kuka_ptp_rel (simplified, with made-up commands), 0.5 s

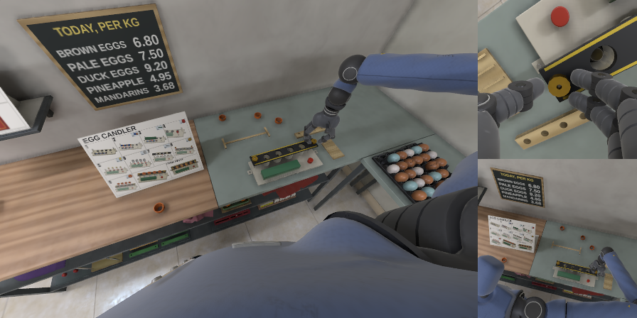R joints 95 74 -114 113 -73 -6 66, 588 -539 98, 0 0 -100, 48 88 0, 29, tips 0 -27 176, 15 25 178, -15 25 178. Torso joints 806. Base. Head -14 56. Camera 124 -27 789, 54 -13 -83, -25 -97 0

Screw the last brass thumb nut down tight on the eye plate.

PTP_REL {A1 1.93, A2 -0.49, A3 -2.39, A4 -0.27, A5 0.84, A6 0.49, A7 -50.59}
GRIP(29.2)
